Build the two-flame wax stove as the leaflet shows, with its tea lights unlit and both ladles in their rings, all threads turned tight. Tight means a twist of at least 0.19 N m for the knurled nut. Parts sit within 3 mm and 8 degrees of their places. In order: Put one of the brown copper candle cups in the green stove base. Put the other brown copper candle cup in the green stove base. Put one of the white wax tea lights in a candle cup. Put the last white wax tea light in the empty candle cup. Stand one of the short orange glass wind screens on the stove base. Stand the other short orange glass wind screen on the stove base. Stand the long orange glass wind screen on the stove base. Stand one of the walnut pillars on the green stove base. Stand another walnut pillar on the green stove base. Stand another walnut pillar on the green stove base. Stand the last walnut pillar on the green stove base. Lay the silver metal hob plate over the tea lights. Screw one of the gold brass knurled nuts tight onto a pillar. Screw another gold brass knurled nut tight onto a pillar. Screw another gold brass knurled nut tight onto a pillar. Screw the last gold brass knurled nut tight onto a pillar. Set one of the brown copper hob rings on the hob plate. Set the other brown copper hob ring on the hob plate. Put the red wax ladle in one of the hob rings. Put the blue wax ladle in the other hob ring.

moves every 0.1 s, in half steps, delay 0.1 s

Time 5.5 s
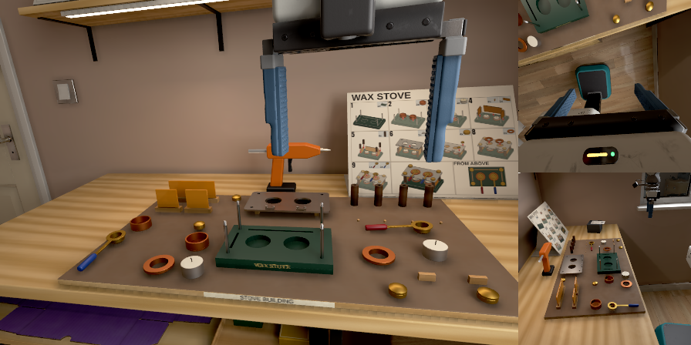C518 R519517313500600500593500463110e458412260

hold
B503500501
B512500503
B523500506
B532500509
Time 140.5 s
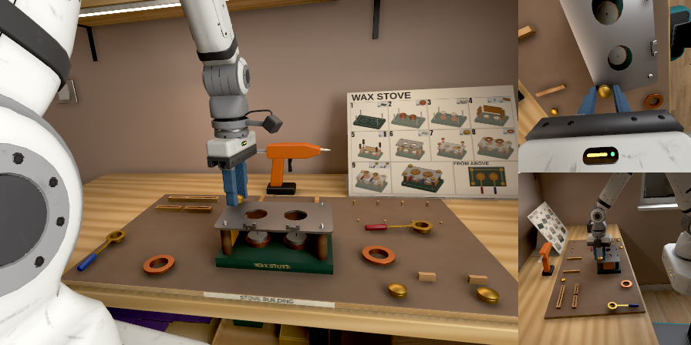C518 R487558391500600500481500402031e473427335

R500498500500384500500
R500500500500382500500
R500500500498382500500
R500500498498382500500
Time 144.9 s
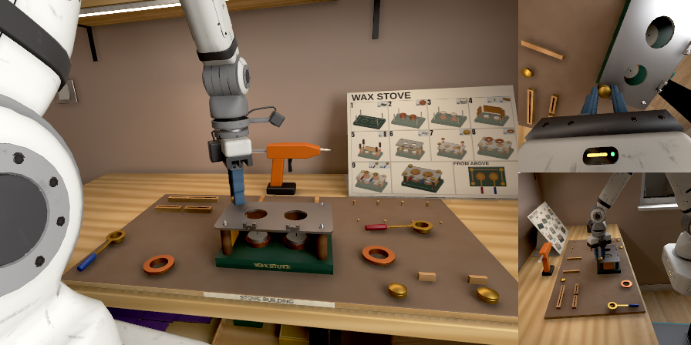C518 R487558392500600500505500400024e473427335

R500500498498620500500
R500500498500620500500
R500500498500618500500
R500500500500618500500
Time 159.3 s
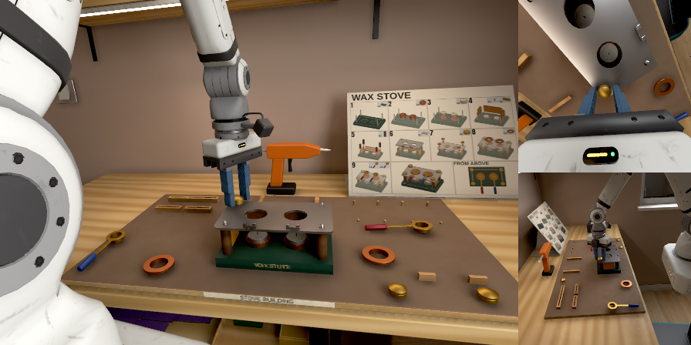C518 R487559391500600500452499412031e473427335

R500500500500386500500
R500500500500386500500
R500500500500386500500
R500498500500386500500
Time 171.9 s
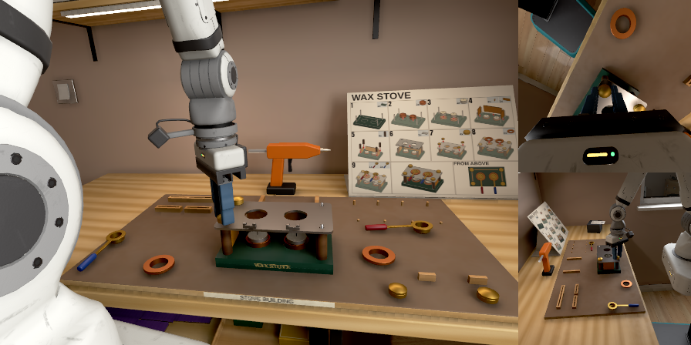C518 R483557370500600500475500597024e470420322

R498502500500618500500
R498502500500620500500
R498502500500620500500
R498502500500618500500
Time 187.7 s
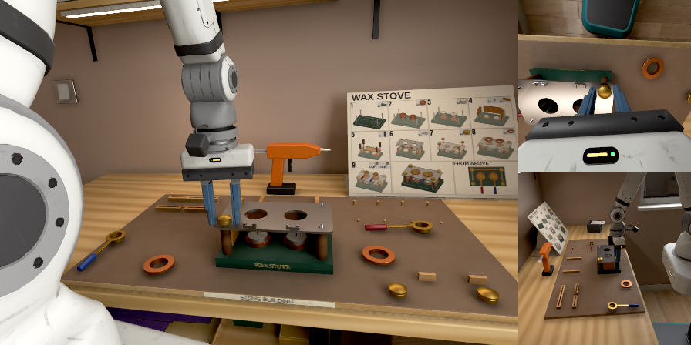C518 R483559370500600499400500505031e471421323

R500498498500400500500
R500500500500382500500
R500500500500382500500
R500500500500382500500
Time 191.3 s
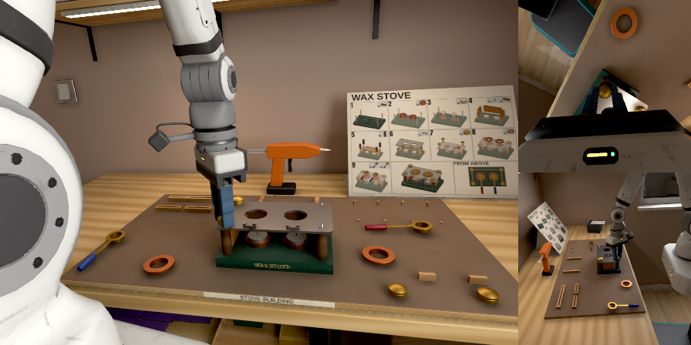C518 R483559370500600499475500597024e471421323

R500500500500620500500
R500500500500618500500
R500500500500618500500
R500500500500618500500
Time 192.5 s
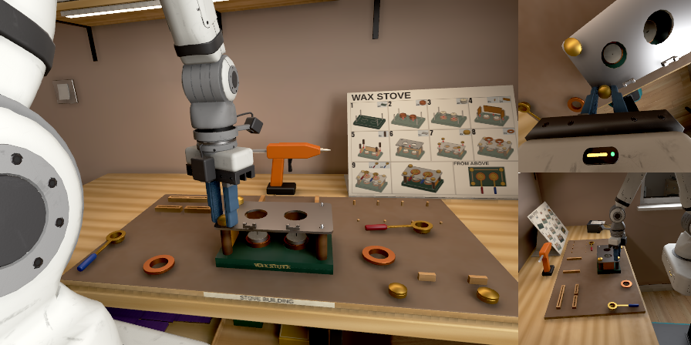C518 R483559370500600499565500424024e471421323

R500500500500620500500
R500500500500620500500
R500500500500618498500
R500500500500618498500
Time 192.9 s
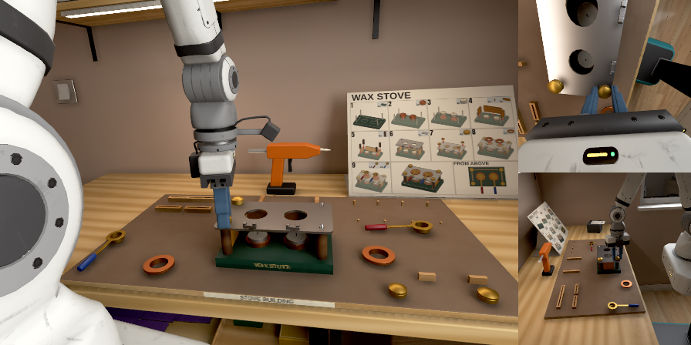C518 R483559370500600499481499402024e471421323

R498500500500618500500
R498500500500620500500
R500500500500620500500
R500500500500618500500
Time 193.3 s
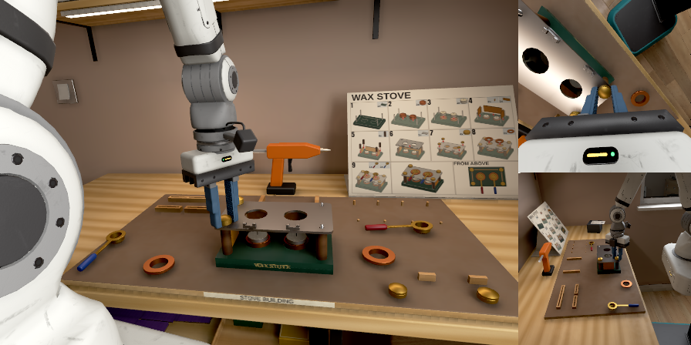C518 R483559370500600499411499454024e471421324

R500500500500610498510
R500500500500570498507
R500500500500526500500
hold
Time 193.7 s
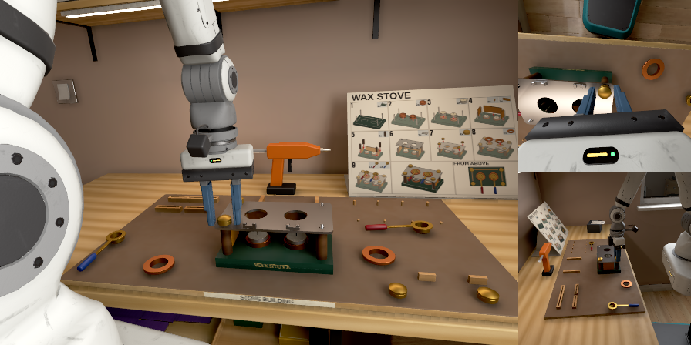C518 R483559370500600499400500506031e471421324

hold
hold
R500498500500452500500
R500498500500406500500
R500500500500390500500
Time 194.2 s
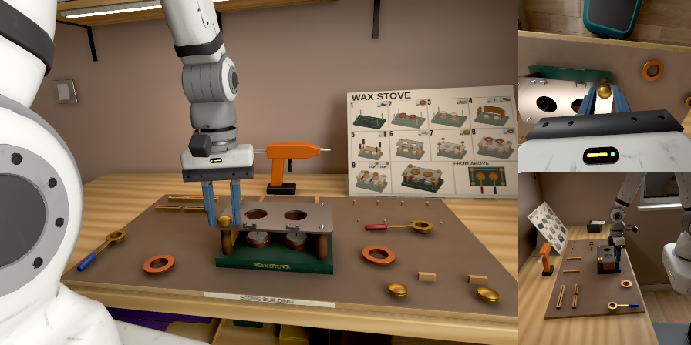C518 R483559370500600499402500481031e471421323

R500500500500388500500
R500500500500386500500
R500500500500388502500
R500500500500388502500
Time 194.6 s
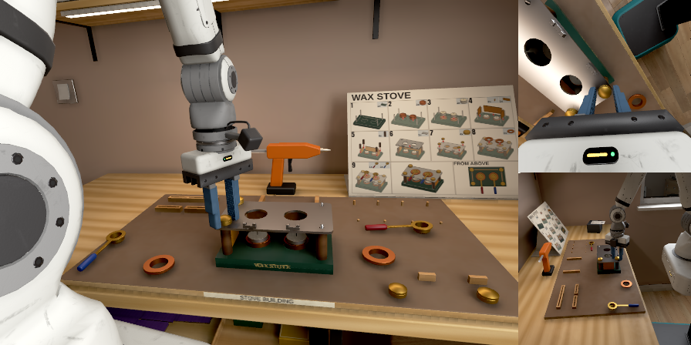C518 R483559370500600499440500420031e471421323

R500500500500388500500
R500500500500388500500
R500500500500388500500
R500500500500388500500
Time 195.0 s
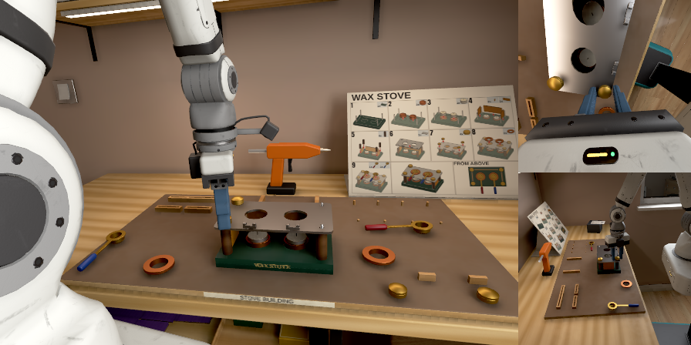C518 R483559370500600500520500402031e471421323

R500498498500388500500
R500498498500388500500
R500500500498388500500
R500500500498388500500
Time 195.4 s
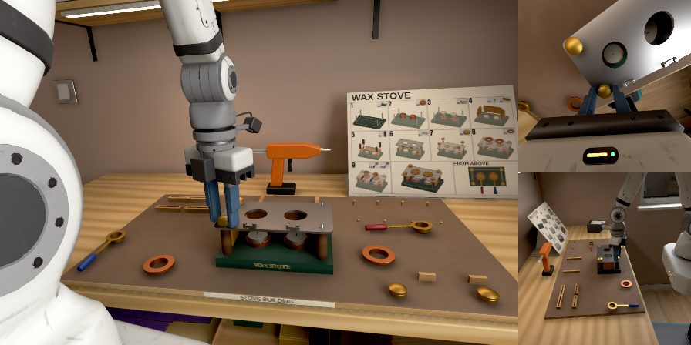C518 R483559370500600500587500450031e471421323

R500500500500388500500
R500500500500388500500
R500500500500396500469
R500500500500434500500
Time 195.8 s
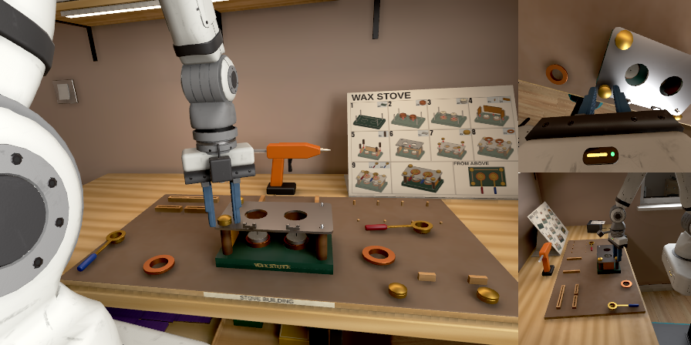C518 R483559370500600500591500541031e471421323

hold
hold
hold
R500500500500500500500
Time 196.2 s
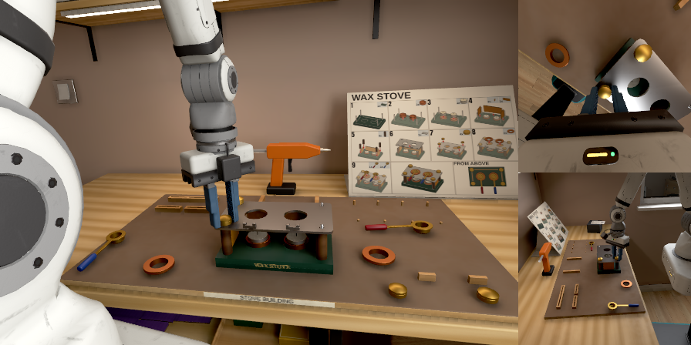C518 R483559370500600500582500558024e471421323

R500500500500506500500
R500500500500544500500
R500500500500584500500
R500500500500602500500
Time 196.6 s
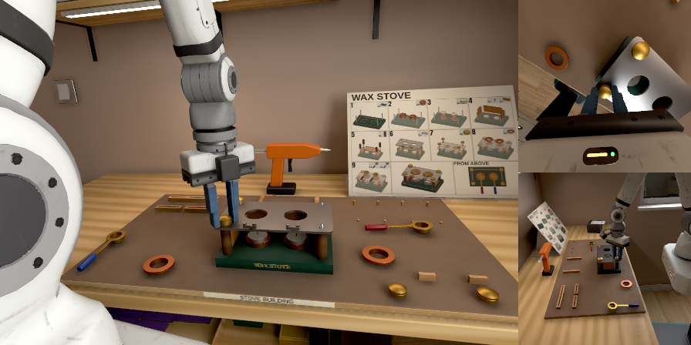C518 R483559370500600500589500546024e471421323

R500500500500604500500
R500500500500604500500
R500500500500604500500
R500500500500606500500
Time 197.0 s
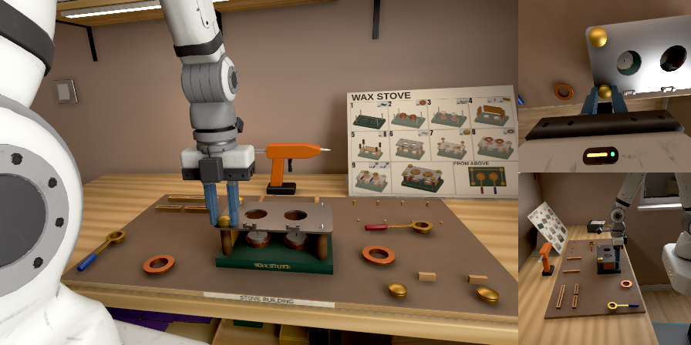C518 R483559370500600500592500461024e471421324

R500500500500606500500
R500500500500604500500
R500500500500604500500
R500500500500604500500
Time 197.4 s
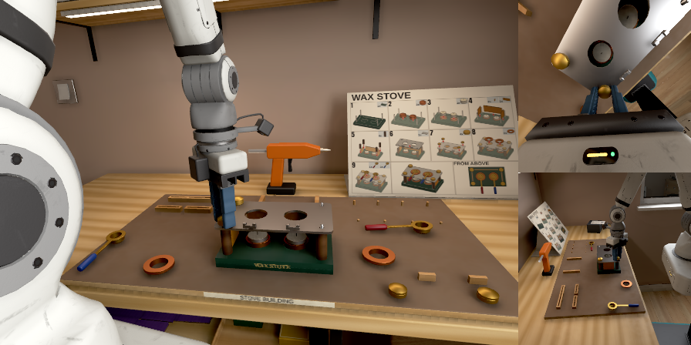C518 R483559370500600500546500411024e471421324

R500500500500604498500
R500500500500606498500
R500500500500604500500
R500500500500592500500
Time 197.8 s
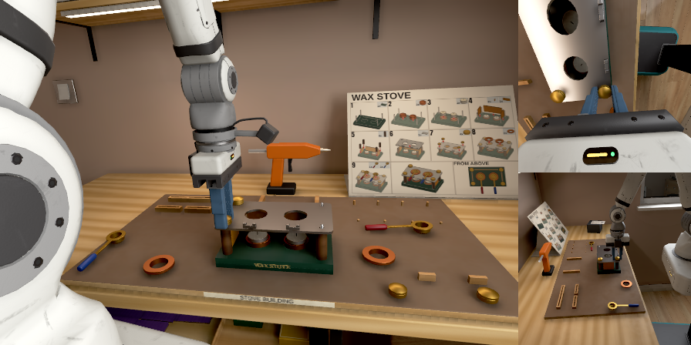C518 R483559370500600499461499408025e471421324

R500500500500576500500
R500500500500564500500
R500500500500552500500
R500498500500532500500
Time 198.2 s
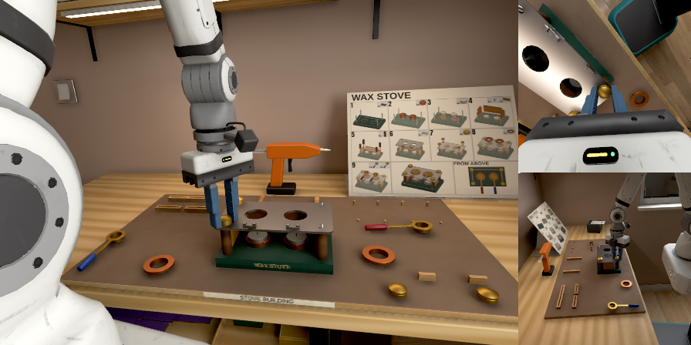C518 R483559370500600499422499437025e471421324

hold
hold
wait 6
R500498500500502500510
hold
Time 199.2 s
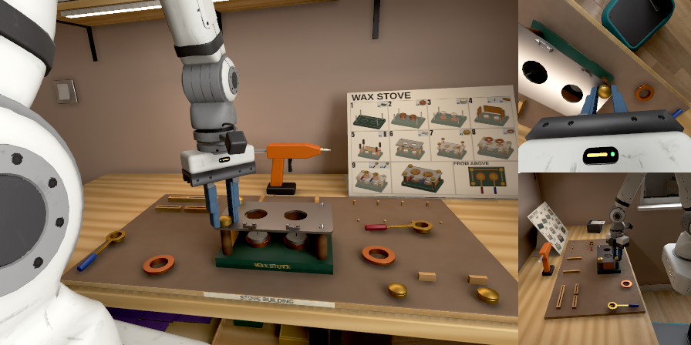C518 R483559370500600499414499449024e471421324

hold
hold
hold
hold
R500488498
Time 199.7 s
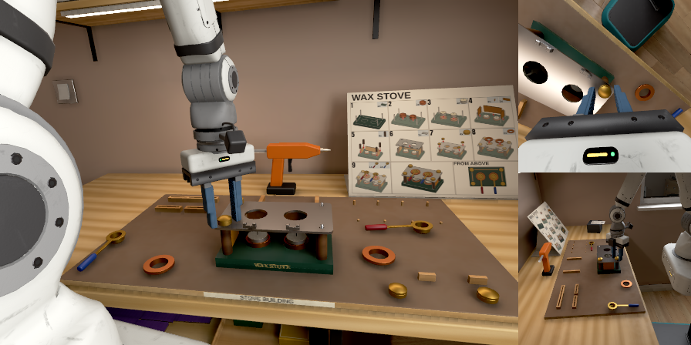C518 R483559370500600499414499449034e471421324

R500468498500498500500
R517458491500480500506
R549460481502450500500
R570472473500428500500
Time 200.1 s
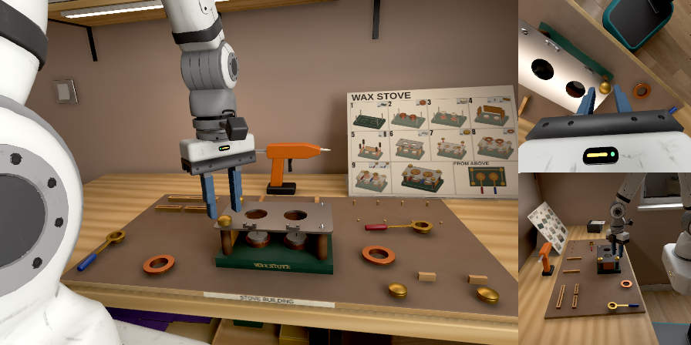C518 R485552369500600500420499440034e471418316

R578486467500420500500
R578496467500416500500
R580500467500416500500
R580500469500416498500
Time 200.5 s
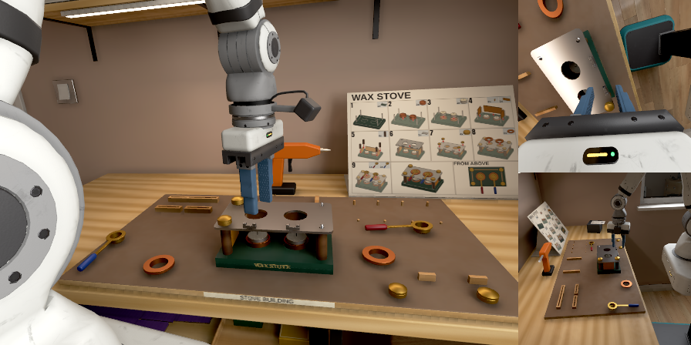C518 R502549362499600500469500405040e477417312

R580500469498414498500
R578500467498414498500
R580500467500416500500
R580500467500416500500
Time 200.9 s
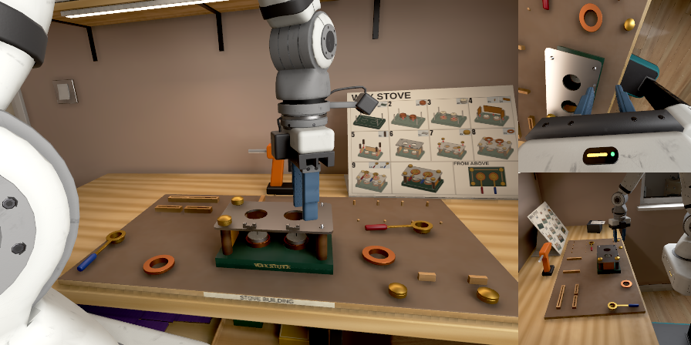C518 R520549355499600500531500405040e484418310

R578500467500414500500
R578508469500414498500
R578522469500416498500
R568546471498428498500
